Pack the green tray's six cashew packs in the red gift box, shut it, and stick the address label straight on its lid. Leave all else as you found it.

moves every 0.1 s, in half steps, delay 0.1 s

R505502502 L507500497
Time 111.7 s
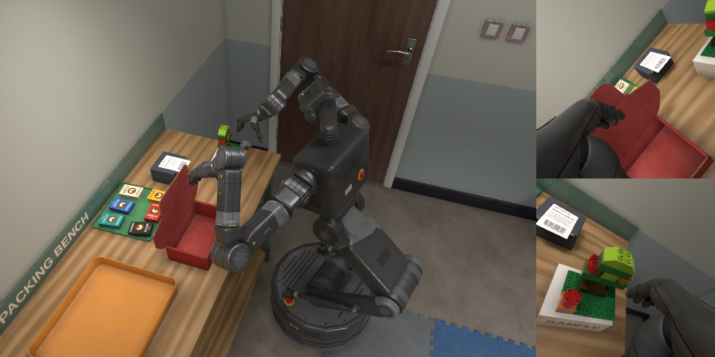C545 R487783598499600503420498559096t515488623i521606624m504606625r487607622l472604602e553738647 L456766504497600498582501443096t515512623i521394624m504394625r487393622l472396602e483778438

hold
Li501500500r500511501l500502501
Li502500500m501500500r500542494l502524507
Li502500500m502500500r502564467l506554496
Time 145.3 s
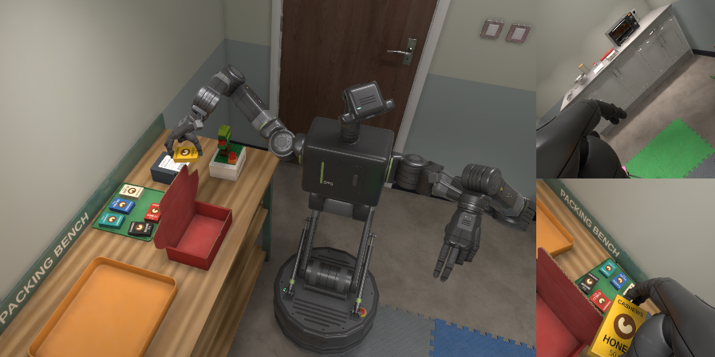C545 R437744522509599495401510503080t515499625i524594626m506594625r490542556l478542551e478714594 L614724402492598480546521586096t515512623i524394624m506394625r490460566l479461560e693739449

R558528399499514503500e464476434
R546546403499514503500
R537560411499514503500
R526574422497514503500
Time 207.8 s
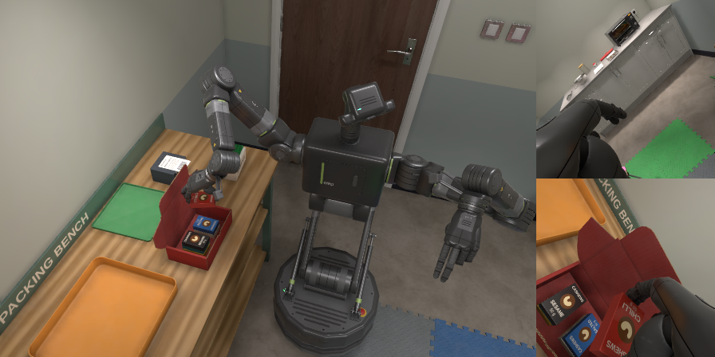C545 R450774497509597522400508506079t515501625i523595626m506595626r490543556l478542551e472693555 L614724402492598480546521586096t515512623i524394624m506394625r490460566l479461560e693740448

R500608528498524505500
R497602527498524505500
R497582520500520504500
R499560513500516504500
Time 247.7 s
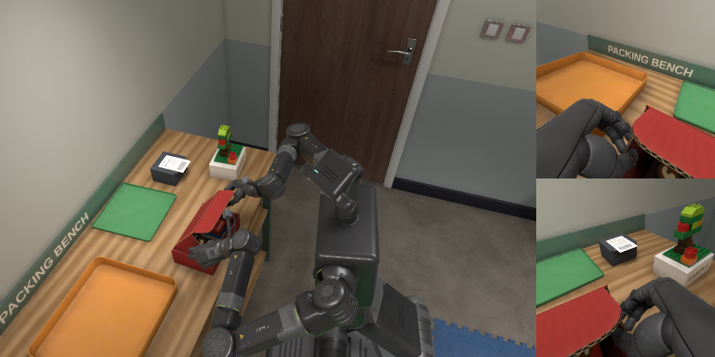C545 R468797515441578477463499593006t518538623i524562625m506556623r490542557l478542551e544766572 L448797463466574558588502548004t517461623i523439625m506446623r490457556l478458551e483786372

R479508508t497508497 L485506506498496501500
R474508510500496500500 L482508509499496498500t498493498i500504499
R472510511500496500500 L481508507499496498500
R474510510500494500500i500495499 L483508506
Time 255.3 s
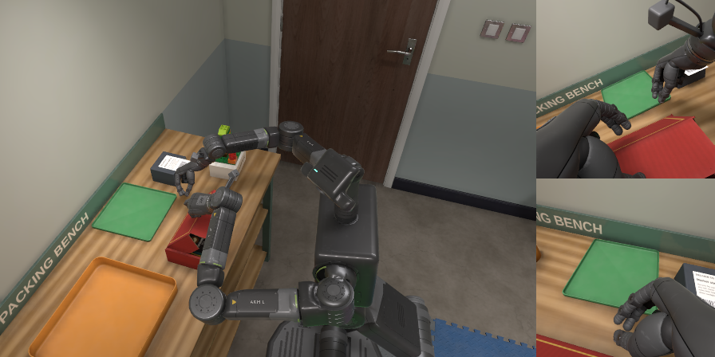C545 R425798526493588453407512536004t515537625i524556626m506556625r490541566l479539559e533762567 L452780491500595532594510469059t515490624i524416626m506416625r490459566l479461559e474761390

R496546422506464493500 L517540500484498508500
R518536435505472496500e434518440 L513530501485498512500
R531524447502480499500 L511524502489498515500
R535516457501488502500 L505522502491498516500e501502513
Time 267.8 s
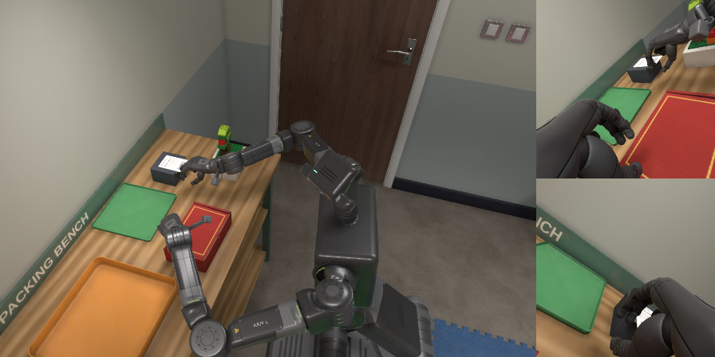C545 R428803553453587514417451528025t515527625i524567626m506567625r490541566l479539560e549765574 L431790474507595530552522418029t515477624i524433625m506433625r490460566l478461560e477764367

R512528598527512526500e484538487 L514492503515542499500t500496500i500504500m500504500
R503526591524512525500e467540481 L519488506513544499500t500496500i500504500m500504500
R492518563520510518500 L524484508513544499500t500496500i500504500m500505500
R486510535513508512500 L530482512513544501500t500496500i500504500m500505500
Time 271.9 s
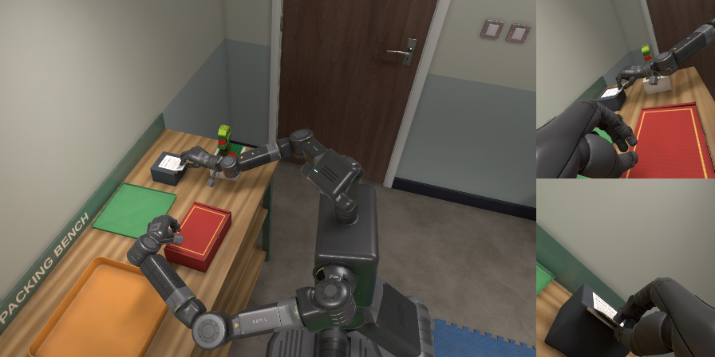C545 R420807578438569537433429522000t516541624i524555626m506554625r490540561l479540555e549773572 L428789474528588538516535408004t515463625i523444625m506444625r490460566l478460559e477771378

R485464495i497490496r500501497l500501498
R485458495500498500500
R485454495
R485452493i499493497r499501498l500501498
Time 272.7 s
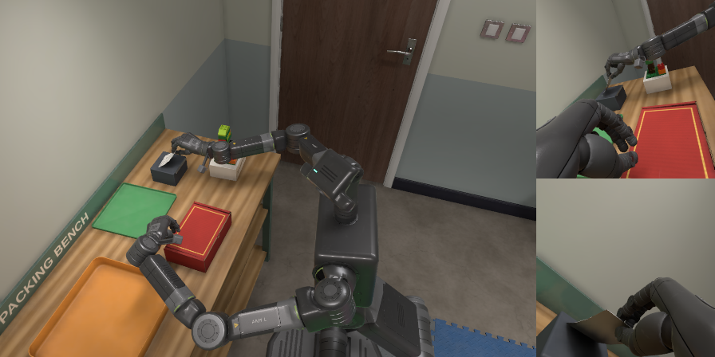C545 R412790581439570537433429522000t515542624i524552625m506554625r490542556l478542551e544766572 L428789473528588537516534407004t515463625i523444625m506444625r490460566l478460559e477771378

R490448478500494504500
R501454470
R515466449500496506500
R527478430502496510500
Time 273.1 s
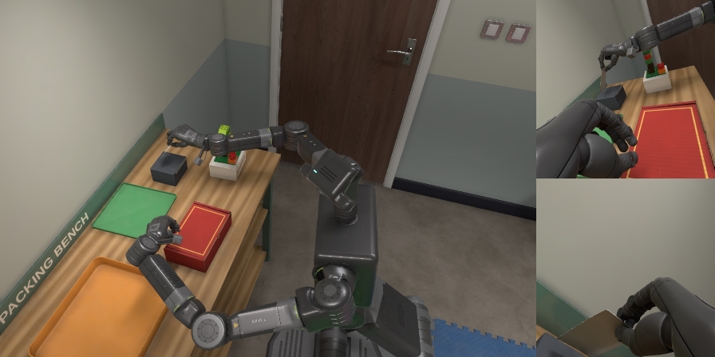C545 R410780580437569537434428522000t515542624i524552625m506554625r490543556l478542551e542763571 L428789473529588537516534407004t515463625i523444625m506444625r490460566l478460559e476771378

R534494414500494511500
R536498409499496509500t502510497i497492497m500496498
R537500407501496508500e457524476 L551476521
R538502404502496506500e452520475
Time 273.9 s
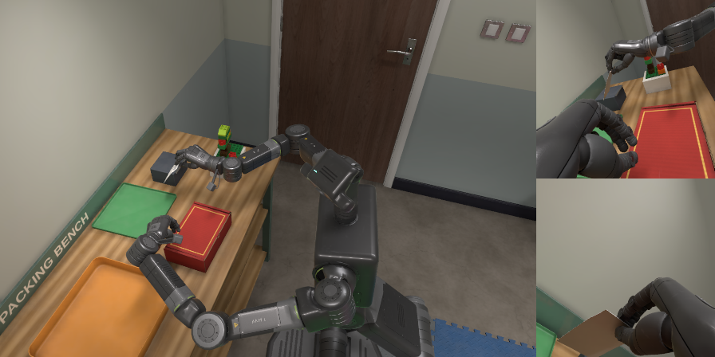C545 R423778546428560535442421518000t515542624i523552626m506554625r490543556l478542551e544767571 L428789473528588537516534407004t515463625i523444625m506444625r490460566l478460559e476771378

R539510410505494509500
R539508412505498507500
R539506410e437530458
R540504410503502501500e433528453
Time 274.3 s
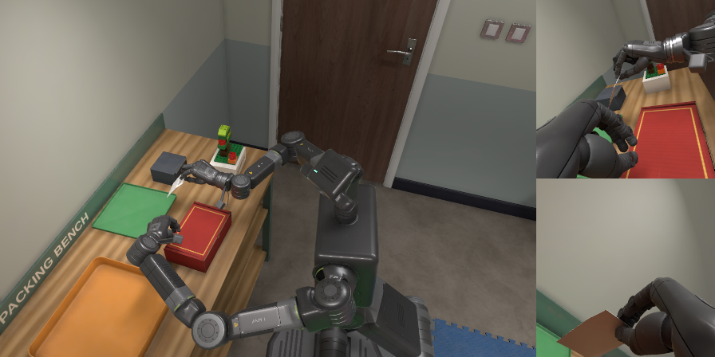C545 R430780528424555534447417514000t515542624i523552626m506554625r490543556l478542551e540773568 L428789473528588537516534407004t515463625i523444625m506444625r490460566l478460559e476771378

R540500410502504499500e428528446
R541504411e430534441
R540504410502506499500e430534435
R540508410502506499500e430534428
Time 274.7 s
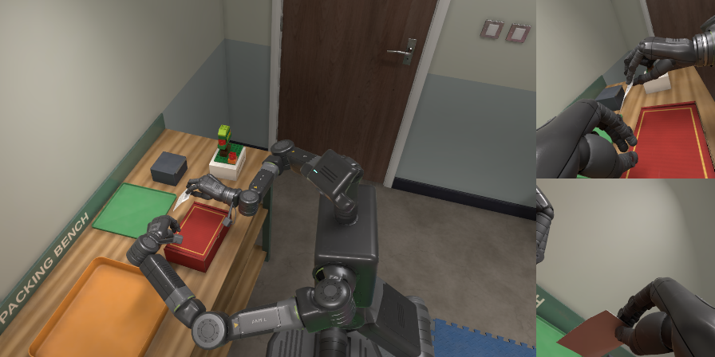C545 R438780510425555536447417515000t515542624i523552626m506554625r490543556l478542551e530778561 L428789473528588537516534407004t515463625i523444625m506444625r490460566l478460559e476771378

R537510417502508499500e435530426
R532514428501508497500e446528431
R523516448501508497500e462522444
R517522466499506498500e476518460
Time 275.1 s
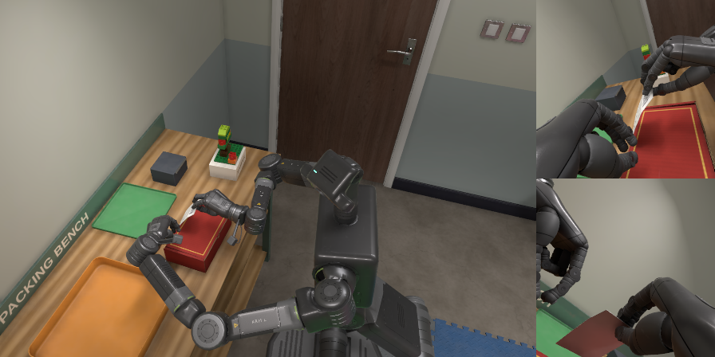C545 R444782495427556540446417518000t515542624i523552626m506554625r490543556l478542551e519784548 L428789473528588537516534407004t515463625i523444625m506444625r490460566l478460559e476771378

R511516483500504500500
hold
hold
R503500497502500499500
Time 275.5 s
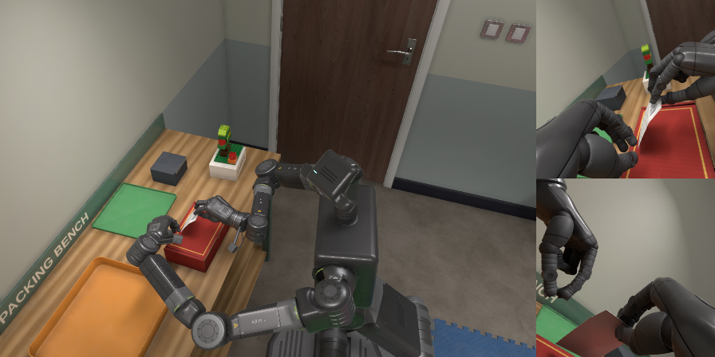C545 R445785493429556542446418520000t515542624i523552626m506554625r490543556l478542551e516787543 L428789473528588537516534407004t515463625i523444625m506444625r490460566l478460559e476771378

hold
hold
hold
Rm500497499
hold
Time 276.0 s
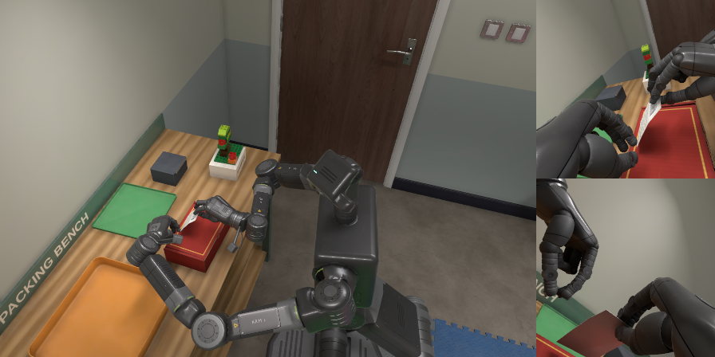C545 R445785492429557542446418519000t515542624i523552626m506554625r490543556l478542551e516787543 L428789473528588537516534407004t515463625i523444625m506444625r490460566l478460559e476771378

hold
hold
R503504497501504502500
R502506499499510503500e496518478
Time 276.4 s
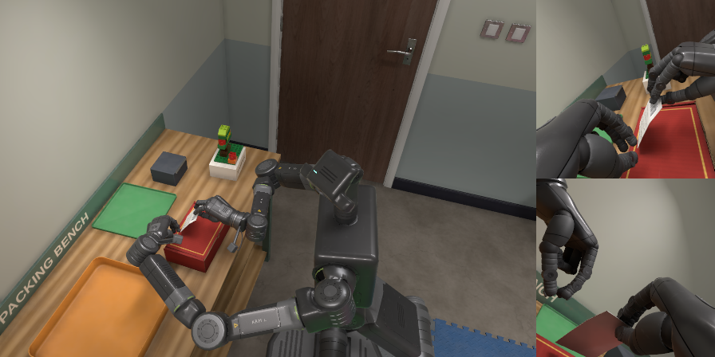C545 R445785493429557542446418519000t515542624i523552626m507555626r490543556l478542551e516787543 L428789473528588537516534407004t515463625i523444625m506444625r490460566l478460559e476771378

R502508499496512501500
R502512499496512501500e501528474
R503518497e505528479
R507524495e511530483 L552476523t500496500i500503500m500503500
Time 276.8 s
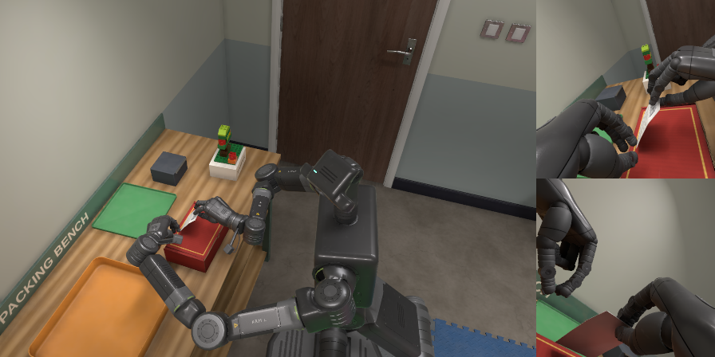C545 R445786493432557546448418526000t515542624i523552626m507555626r490543556l478542551e516791539 L428789473528588537516534407004t515463625i523444625m506444625r490460566l478460559e476771378

R514524492e510526488 L556484541t500494500i500505500m500505500
R521524492e514528486 L560494563504512509500i500505500
R526528490e518532485 L563506587t500494498i500503499m500502499
R526532490e523538481 L565510604504514511500t502482493i498509497m499508496r500500498l501500498
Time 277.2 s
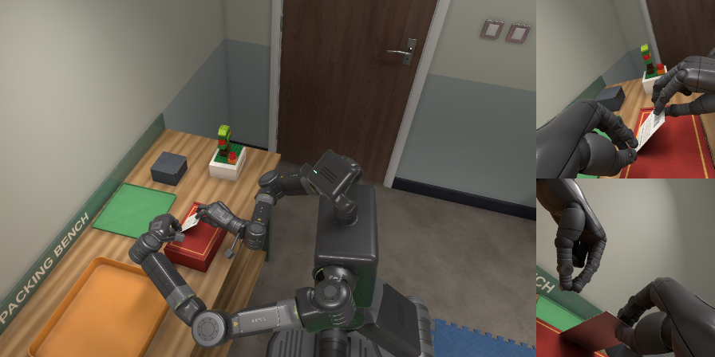C545 R447791493432557546449418526000t515542624i523552626m507555626r490543556l478542551e520798538 L429791477528588538516534407000t515459625i524447626m506448625r490460566l478460559e476771381

R524536489e526542479 L568514605t504469484i496515493m499514492r500500497
R520538490e529540480 L567512592506516510500t503476489i497512495m499511494r500500497l501500497
R516540492e529536480 L562506566t502486495i498507497m501506497r500500497
R510536494e523530481 L561498541507516508500t501498499i500503499m502499501r500500497l500500498e508488576
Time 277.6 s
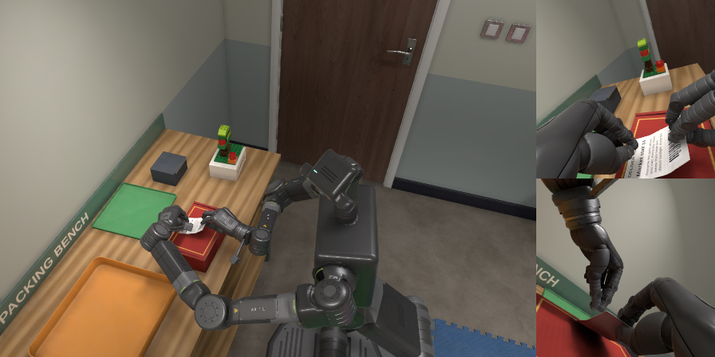C545 R451799491432557546449418526000t515542624i523552626m507555626r490543556l478542551e527807535 L432799494528588537515534407000t514452623i523449625m503452623r490460564l479460557e477774394

R506524493e510516486 L559492527t499502500i500501499m500498501r500500497l500500498e505484562
Re496502489 L560484522i500502499r500500497l500500498e504484556
Rt504509497i499492497m499496498 L567480517m500499500r500499498l500499498
L573476513505516509500t500499499l500499499
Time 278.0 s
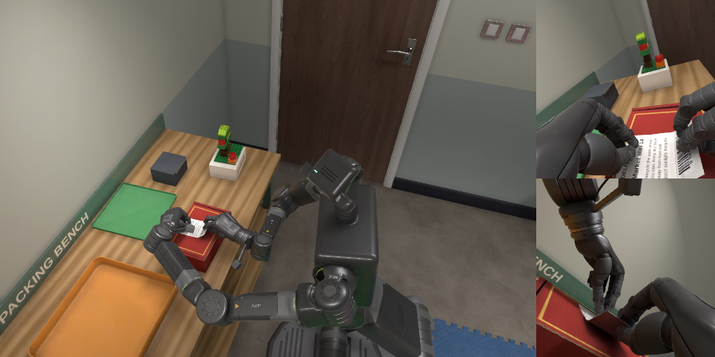C545 R452803491432557547449418526000t514542624i523552626m507555626r490543556l478542551e532812533 L432806496528588538516535408000t515455623i524447625m505449624r490460560l479460555e478774396

L575478510503514507500r500498500
L572482509l500500501
Lr500499501
L557482515504514505500
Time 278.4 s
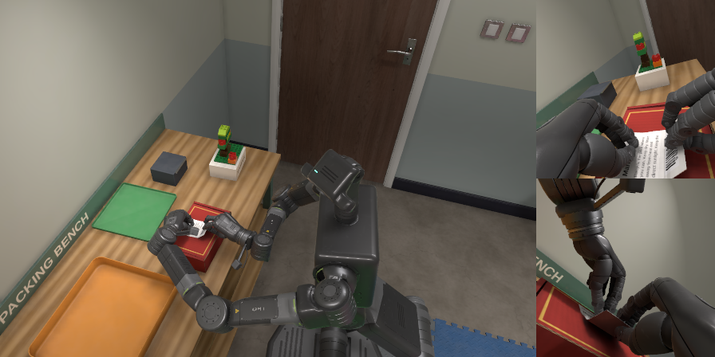C545 R452803491432557546449418526000t515542624i524552626m506555625r490543556l478542551e532812533 L435806495528588538516535408000t516455623i525447626m506449624r490458559l479459554e478776391

hold
hold
Rt502507498i498494498m500497499
Rt501502499i499498499m500499499
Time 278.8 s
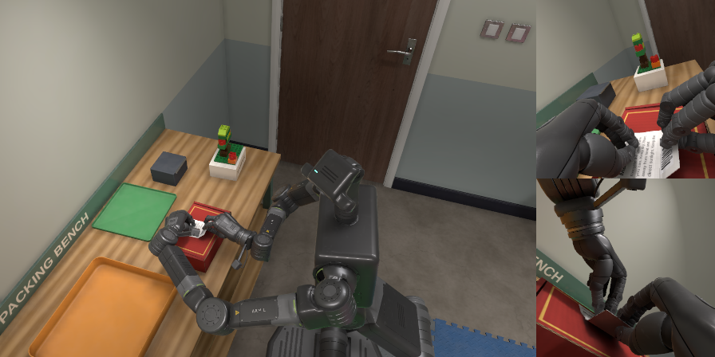C545 R452803491432557546449418526000t515542624i524552626m506555625r490543556l478542551e532812533 L436806494528588539516535408000t516455623i525447626m506448624r490458560l478459554e478776391

Rt500499500i500501500m500501500
Rt500499500
Rt500498500i500502500m500502500
Rt500497500i500503500m500503500
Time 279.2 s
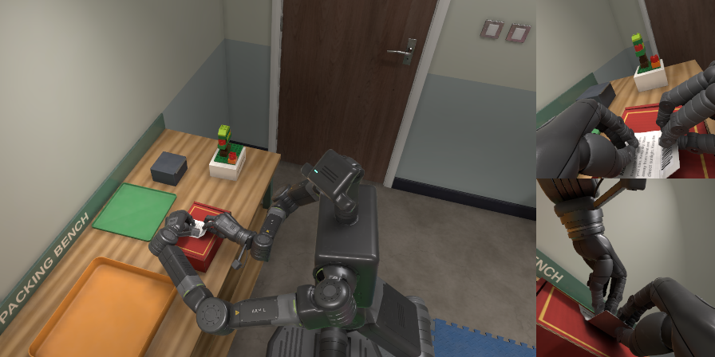C545 R452803491432557546449418526000t515541624i524553626m506556626r490543556l478542551e532812533 L436806494528588539516535408000t516455623i525447625m506448624r490458560l478459554e478776391

Rt500493500i500507500m500506500r500499501l500499501
Rt500490500i500508500m500507500r500497503l500499504
Rt500490500m500504500r500498506l500499503
Rt500492500l501499506
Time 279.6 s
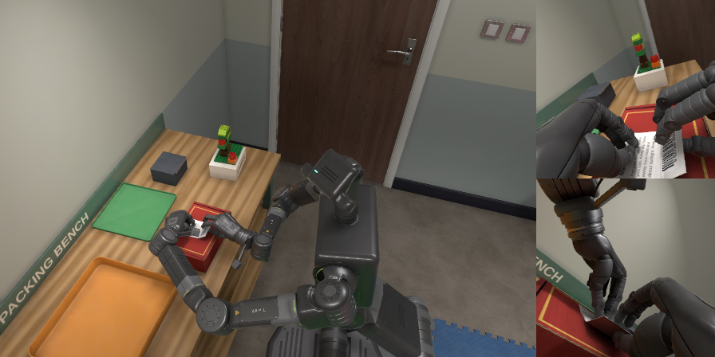C545 R452803491432557546449418526014t515533624i524560626m506562625r490540558l478540553e532812533 L436806494528588539516535408000t516455623i525447625m506448624r490458560l478459554e478776391

Rr500500503l501499504
R510500494r500500502l501499504
R516500492r500500502e497508486
R522502490t500501500r500500502e504514481
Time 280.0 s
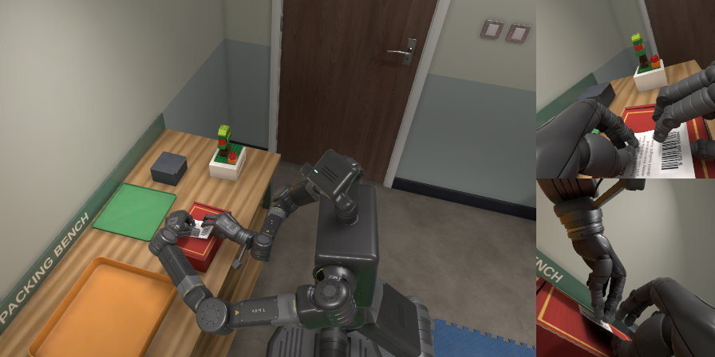C545 R453803491432557547449418526020t516528624i524562626m506563625r490540563l479539559e533813533 L436806495528588538516535408000t516455623i525448625m506449624r490458560l478459554e478777391

R523500487r500500502l500500501e506514481
R523498487t499501500r500500502e504510481
R521500488e502510482
Rt498501500
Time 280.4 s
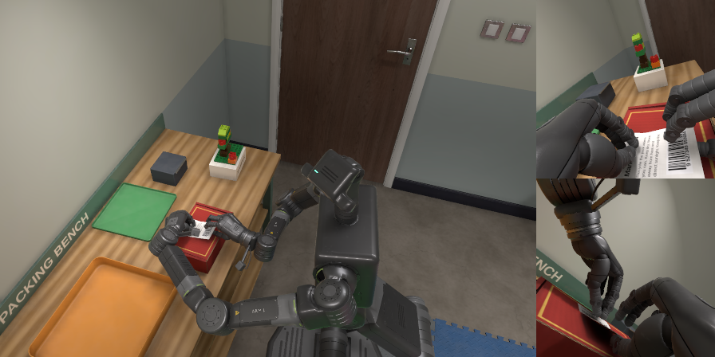C545 R455803490432557547449418526018t517530624i524562626m506563625r490540565l479539559e536815531 L436806494528588538516535408000t516455623i524448625m506450623r490458560l478459554e478776391

R512500493
Rt499501500 Lt500499500
R503502497t500501500 L549482517502512506500
hold
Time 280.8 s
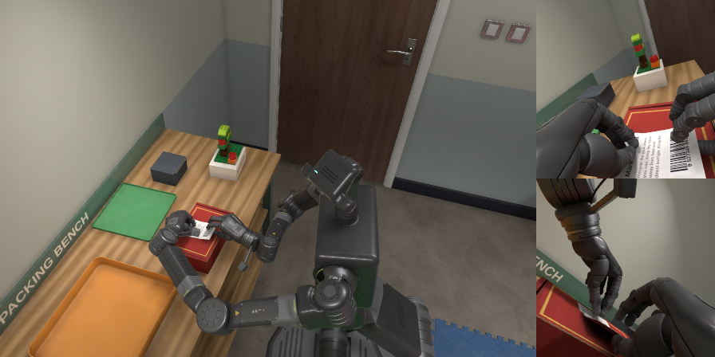C545 R457803489432557546449418526017t515530624i524562626m506563625r490540566l479539560e537817530 L436806494528588538516535408000t516456623i524448625m506450623r490458560l478459554e478777391

Lt500499499
R506500498t500498500i500503500m500502500
R517494504t500492500i500509500m500508500 L555482509502512506500
R529488515t500488500i500512500m500511500e508500505 L561484502502510506500
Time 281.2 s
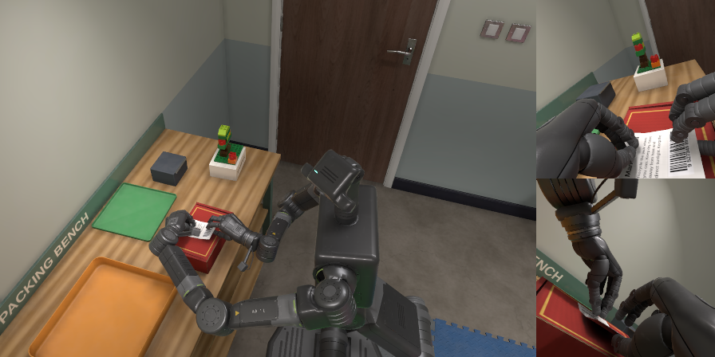C545 R457803489432557546449418526019t515530624i524563626m506564625r490540566l479539560e537817530 L436806494528588538516535408000t516456623i524448625m506449624r490458560l478459554e478776390

R537480529e522504513 L568486498501508504500
R539474541m500505500e521496528 L569488495
R539468547e514482542 L567492496501508502500
R535468547e508474544 L562494495501506502500
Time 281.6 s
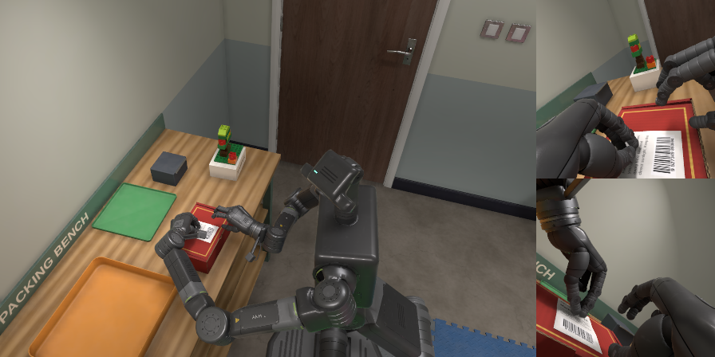C545 R464798497432557546449418526040t515519624i524574626m506574625r490540566l479539560e544818534 L442806491527588538517535408000t516456623i524448625m506448624r490458560l478459554e478778384

R529476538e503476535 L560496494
R523484526e497480525 L557498491499504503500
R515492511 L554500490
L549500488498504501500
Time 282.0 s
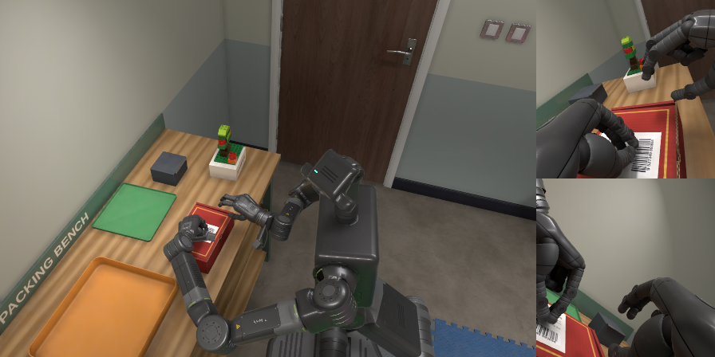C545 R469793505432557546449418526041t515519624i524574626m506574625r490540566l479539560e549815542 L449806489527588538517535408000t516456623i524448625m506448624r490458560l478459554e479779378

L545502489
L541502489498500501500
L529502493498500501500
Lm500501501
